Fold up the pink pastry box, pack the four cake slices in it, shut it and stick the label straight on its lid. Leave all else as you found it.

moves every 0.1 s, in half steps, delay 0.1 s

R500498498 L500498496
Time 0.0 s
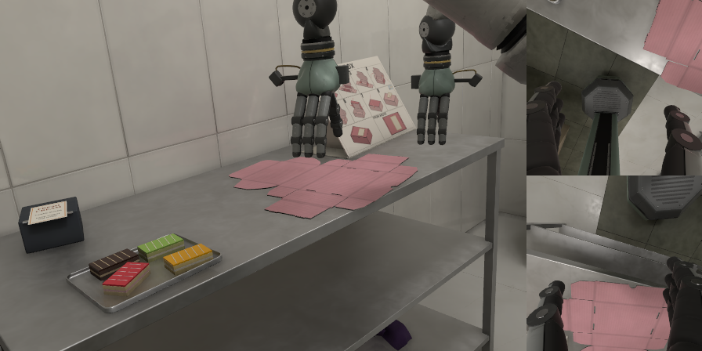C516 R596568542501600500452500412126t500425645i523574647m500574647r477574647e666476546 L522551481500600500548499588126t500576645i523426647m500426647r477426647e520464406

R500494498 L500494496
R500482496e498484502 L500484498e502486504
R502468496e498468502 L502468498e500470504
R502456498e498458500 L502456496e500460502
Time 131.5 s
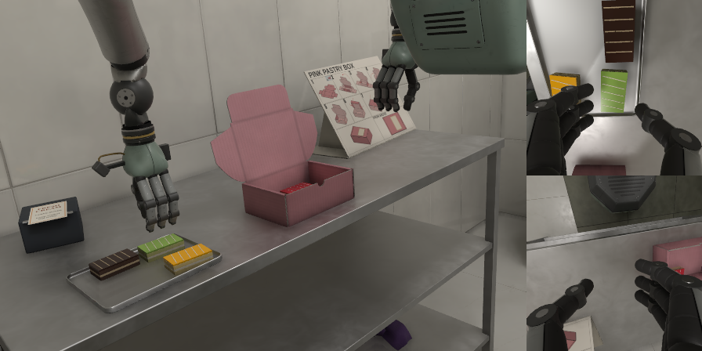C516 R577553556486599490422483440053t500464645i523535647m500535646r477534647e658464565 L437583480500600500442500581053t500536645i523465647m500465647r477465647e448472418

L502546500
L502534500
L502526498
L500522498
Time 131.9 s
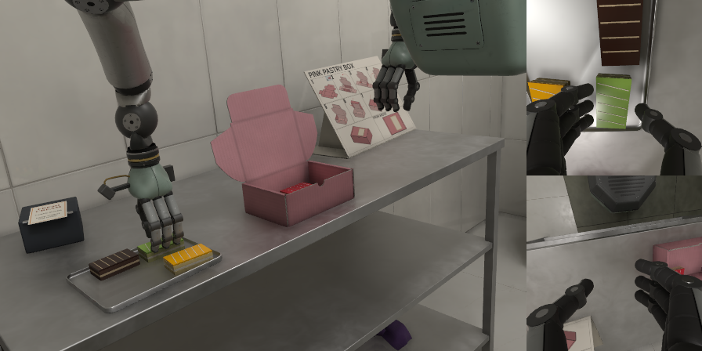C516 R576553556486599490422483440053t500464645i523535647m500535646r477534647e658464565 L437593481500600500442500581053t500536645i523465647m500465647r477465647e448477421

L500522498
L500512498
L502504498
Lt500498500i500502500m500502500r500502500
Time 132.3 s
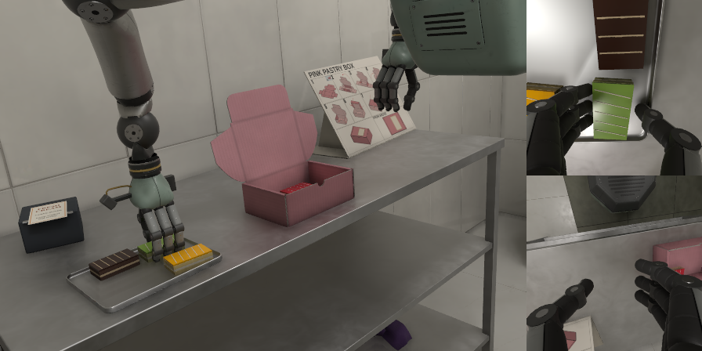C516 R577553556486599490422483440053t500464645i523535647m500535646r477534647e658464565 L437596481500600500442500581053t500536645i523465647m500465647r477465647e448479422

Lt500495500i500505500m500505500r500505500
hold
Lt500495500i500505500m500505500r500505500
Lt500495500i500505500m500505500r500505500
Lt500499500i500501500m500501500r500501500
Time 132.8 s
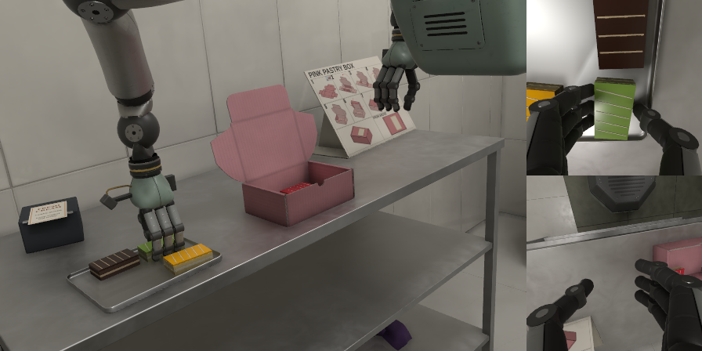C516 R577553556486599490422483440053t500464645i523535647m500535646r477534647e658464565 L437596481500600500442500581045t500533645i523470647m500470647r477470647e448479422

Lt500497500i500502500m500502500r500502500
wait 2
L500490498t500497500i500502500m500502500r500502500
L502476498
L504456498r500502500
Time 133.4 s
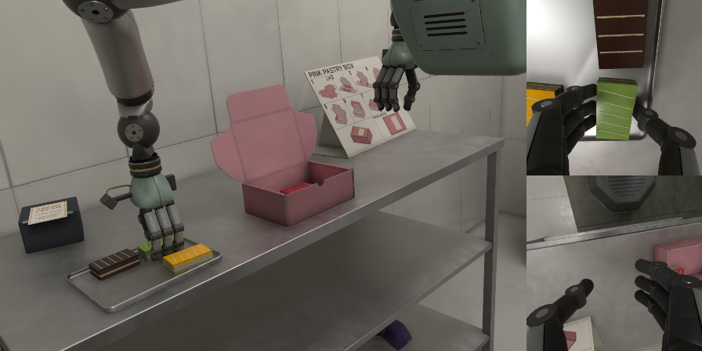C516 R576553556487599490422483440053t500464645i523535647m500535646r477534647e658465565 L437595481500600500442500581040t500530645i523472647m500472647r477472647e448478421

L508444501t500497499i500502499m500502499
L529442511r500502499
L552450522500498500500
L569458530i500501500m500501500
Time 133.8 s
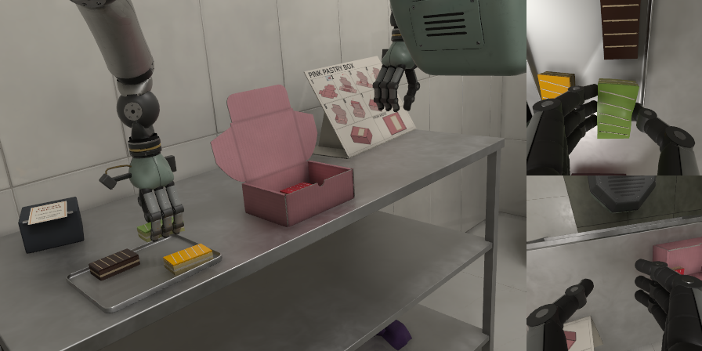C516 R577553556486599490422483440053t500464645i523535647m500535646r477534647e658464565 L441584483500600500441500581037t500528645i523474646m500474646r477474646e448473419

L581464535500498500500r500501500
L589468536e507482543
L589466536500498500500
L584466538
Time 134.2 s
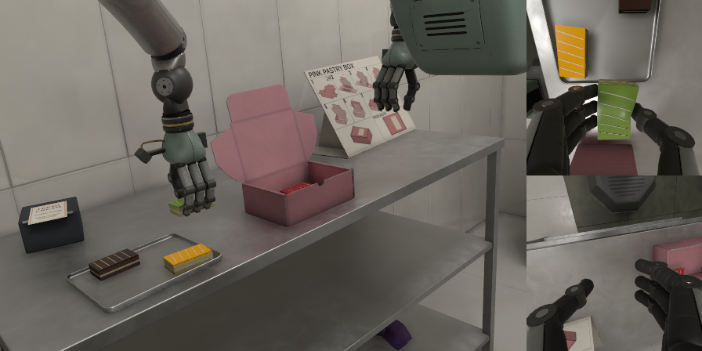C516 R576553556486599490422483440053t500464645i523535647m500535646r477534647e658464565 L459576491499600500440499580036t500528645i523474646m500474646r477474646e449469427

L584470540500498500500
L584472542
L583476548500498500500
L581486551e530496576
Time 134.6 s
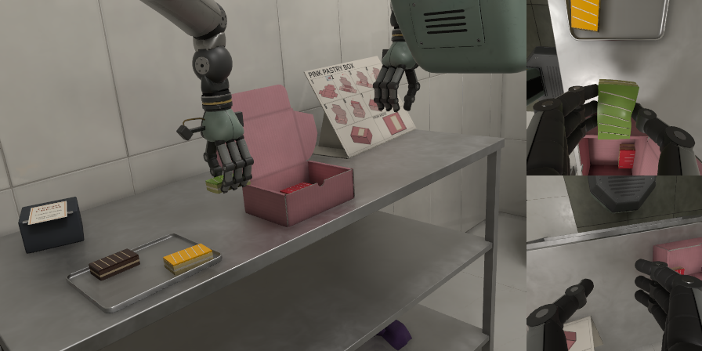C516 R577553556487599490422483440053t500464645i523535647m500535646r477534647e658464565 L477570500499600500439499579036t500528645i523474646m500474646r477474646e453468439

L578496555500498498500e537500581
L572506558500496498500
L566514560
L558524555
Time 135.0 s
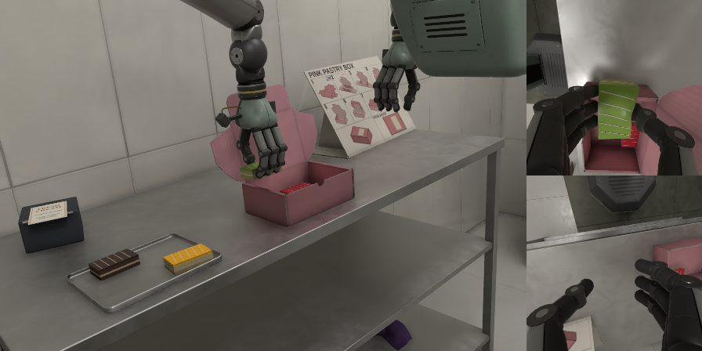C516 R577553556486599490422483440053t500464645i523535647m500535646r477534647e658465565 L494570513500600500437500578036t500528645i523474646m500474646r477474646e461469456

L551526550
L529516529500498500500
L509504507
L500500496502500500500
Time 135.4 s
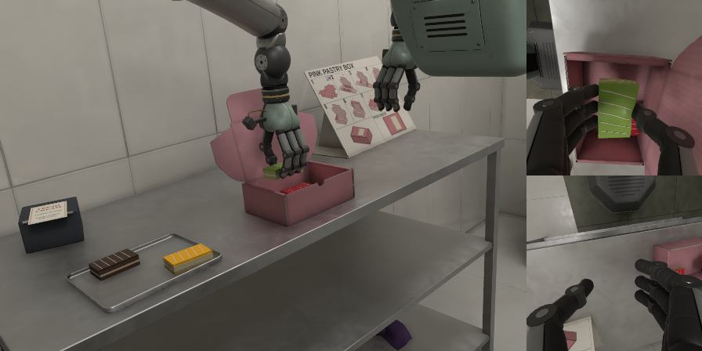C516 R577553556486599490422483440053t500464645i523535647m500535646r477534647e658465565 L503575522500600499436500577036t500527644i523474646m500474646r477474646e467473465

hold
hold
hold
L500528500t500498500i500501500m500501500
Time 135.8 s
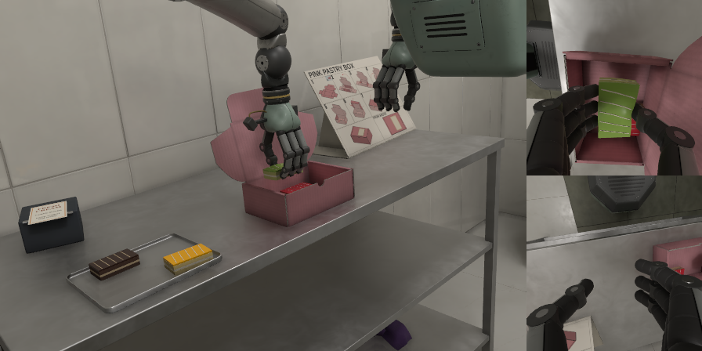C516 R577553556486599490422483440053t500464645i523535647m500535646r477534647e658465565 L503575522500600500437500577036t500527644i523474646m500474646r477474646e467473465

L500556502t500497500i500502500m500502500r500501500
L498568502
L498564502500498500500
L500552500
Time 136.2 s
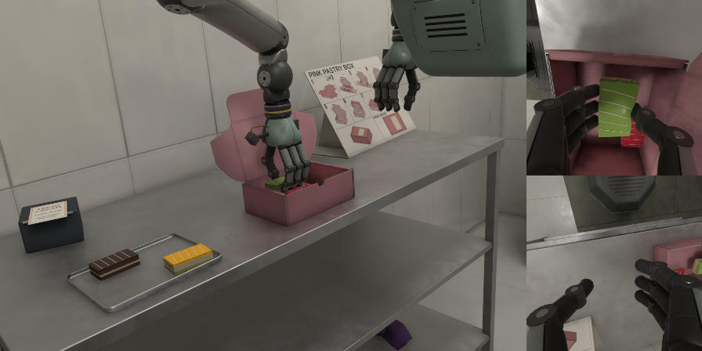C516 R577553556486599490422483440053t500464645i523535647m500535646r477534647e658465565 L503587523500600500437500577034t500526645i523475646m500475646r477474646e469481467

L500536498t500499500r500501500e511518509
L498526496
L500522496
L498514498t500502500i500498500m500499500r500499500
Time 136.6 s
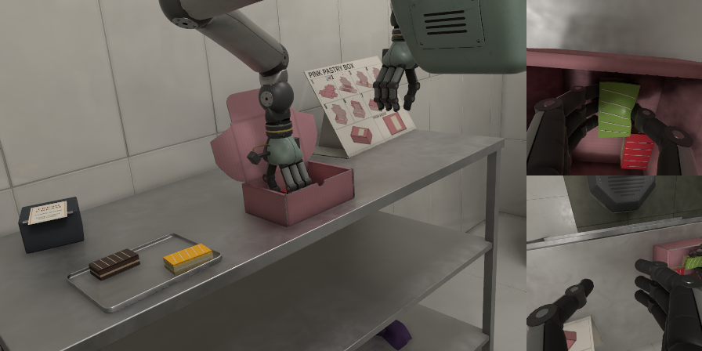C516 R577553556486599490422483440053t500464645i523535647m500535646r477534647e658464565 L503595523500600500436500577034t500526645i523475646m500475646r477475646e470485468

L500502498t500506500i500494500m500494500r500494500
Lt500509500i500491500m500492500r500492500
Lt500508500m500492500r500493500
Lm500495500
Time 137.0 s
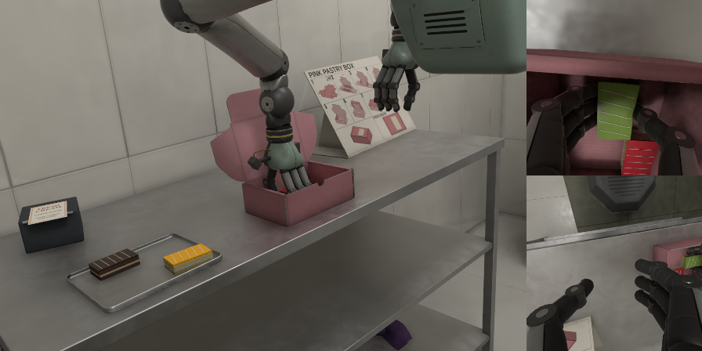C516 R577553556486599490422483440053t500464645i523535647m500535646r477534647e658464565 L503596523500600500436500577045t500532645i523469647m500469647r477469646e470485468

hold
Lr500499500
hold
hold
L496492502517500514500t500499500i500501500m500501500r500501500
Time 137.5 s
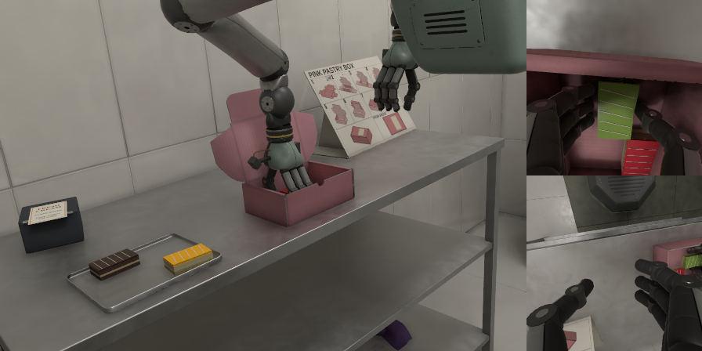C516 R577553556486599490422483440053t500464645i523535647m500535646r477534647e658464565 L503596523500600500436500577052t500535645i523466646m500466646r477467646e470485468

L491486507533500528500t500498500m500502500
L491484507539500533500t500495500i500505500m500505500r500505500
L493486505539500533500t500494500i500506500m500506500r500506500
L493490505537502530500i500505500r500505500
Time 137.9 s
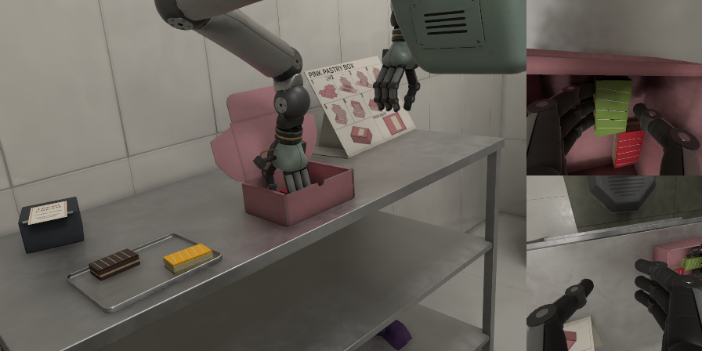C516 R577553556486599490422483440053t500464645i523535647m500535646r477534647e658464565 L501593525478594526440466572045t500532645i523470647m500470647r477470646e469484467

L493494507535502528500t500495500i500505500m500505500r500505500
L489496511528500523500t500495500i500505500m500505500r500505500
L486498515518500516500t500495500i500505500m500505500r500505500
L491498509511500507500t500496499i500502500m500502500r500501500
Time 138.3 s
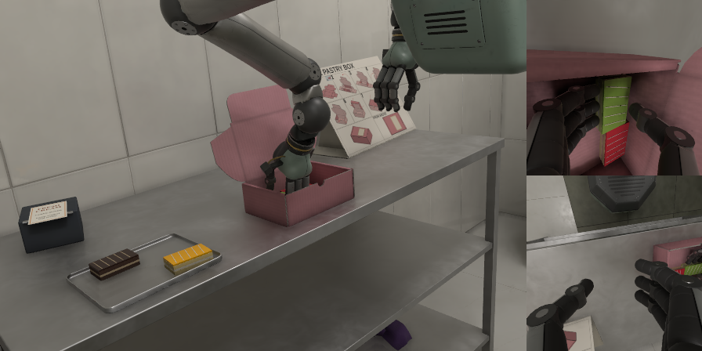C516 R577553556486599490422483440053t500464645i523535647m500535646r477534647e658464565 L498592528463582544448443563034t500527645i523475647m500475647r477475646e471487468

Lt500499500m500501500r500501500
Lt500498500i500501500m500501500r500501500
Lt500495498i500503499m500503499r500503499
Lt500499500i500501500m500501500r500501500
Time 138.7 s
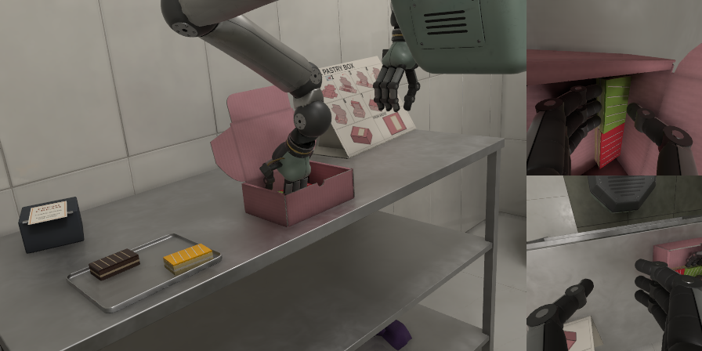C516 R577553556486599490422483440053t500464645i523535647m500535646r477534647e658464565 L498592529462581545448441562030t500524645i523476646m500476646r477476646e470487468

hold
hold
L507478491491500493500t500504501i500498500m500498500r500498500e496476502
L512456481481500486500
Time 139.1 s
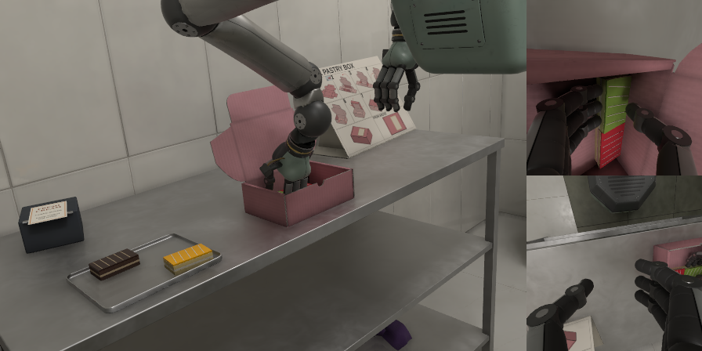C516 R577553556486599490422483440053t500464645i523535647m500535646r477534647e658464565 L498591528464583543447444563030t500524645i523477646m500477646r477476646e470485468

L517442478474500479500t500506500i500495500m500495500r500495500
L517436476467498474500t500508500i500492500m500492500r500492500
L513430477461498467500t500510500i500490500m500490500r500490500
L507430477460492465500r500493500
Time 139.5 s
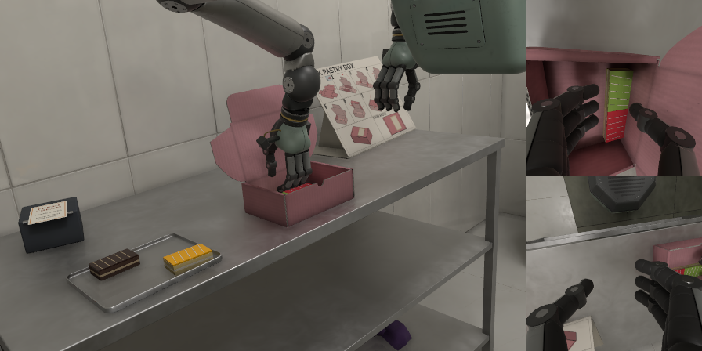C516 R577553556486599490422483440053t500464645i523535647m500535646r477534647e658464565 L502576523484597518437476574048t500533645i523468647m500468647r477468647e466474464

L493448471475472475500e491468487
L480466464491450489500e493464487
L470484458496440496500e490476483
L466494458498438498500e486484478
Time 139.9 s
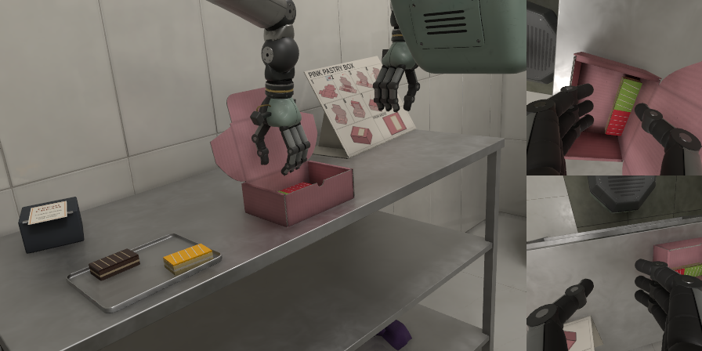C516 R577553556486599490422483440053t500464645i523535647m500535646r477534647e658464565 L498570515489599506413488547054t500536645i523465646m500465646r477466646e464467460

L464500458500438498500e487482476
L464502458500438498500
L464504458500440498500
L464504458500440496500
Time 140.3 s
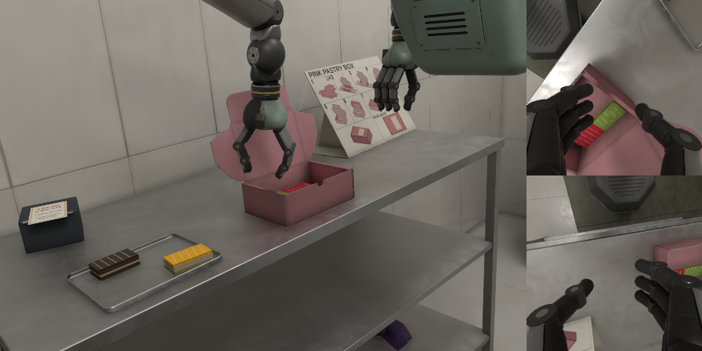C516 R577553556486599490422483440053t500464645i523535647m500535646r477534647e658464565 L491570507489599501401489509054t500536645i523465646m500465646r477466646e459466454

L462504460500438496500
L462504458500438498500e480506462
L464506458500440498500e486488466
L464506460500440498500e482488460
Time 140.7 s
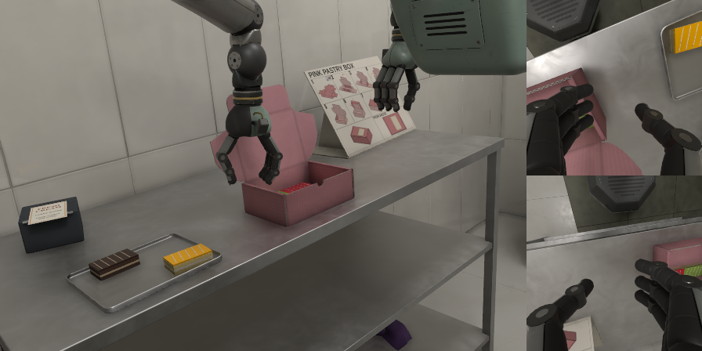C516 R577553556486599490422483440053t500464645i523535647m500535646r477534647e658464565 L483572499492600497408492463054t500536645i523465646m500465646r477466646e455466444

L464504460502438498500e481502454
L464506458502440498500e481510452
L465508456502440498500
L464506458502440498500
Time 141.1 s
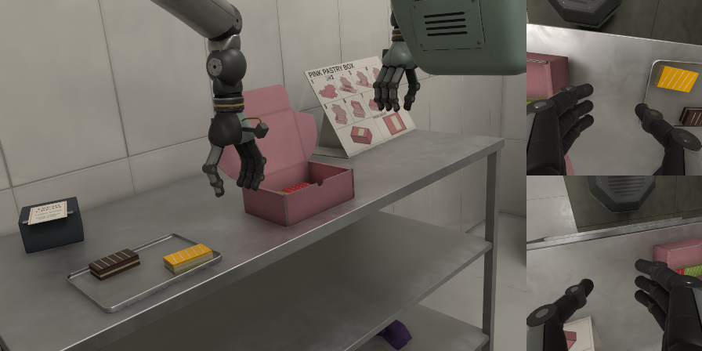C516 R577553556486599490422483440053t500464645i523535647m500535646r477534647e658464565 L475573490496600496434494425054t500536645i523465646m500465646r477466646e451468433

L464506460502438498500
L464508458502438498500
L464508458502440500500
L466508460504440500500e494508449
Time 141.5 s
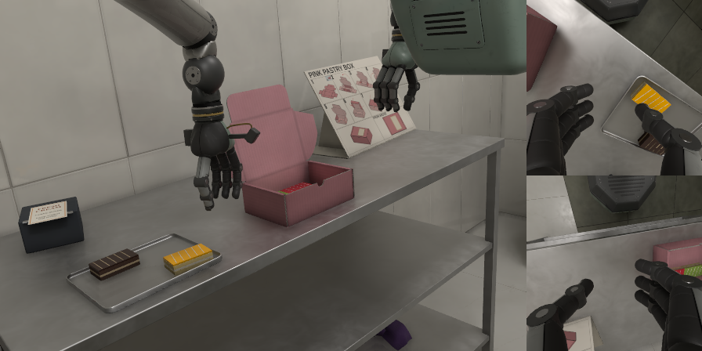C516 R577553556486599490422483440053t500464645i523535647m500535646r477534647e658464565 L467575481499600496475496403054t500536645i523465646m500465646r477466646e448471420

L466510460504440500500e494506447
L468510458504440500500
L466512458502440500500
L466512460502440500500
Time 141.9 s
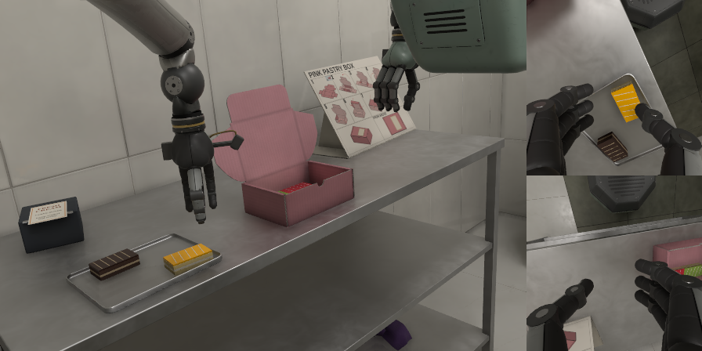C516 R577553556486599490422483440053t500464645i523535647m500535646r477534647e658464565 L458578471500600498527498404054t500536645i523465646m500465646r477466646e447473408

L466512460504438502500
L470512460504444502500
L483508474502466500500
L495502491500488500500
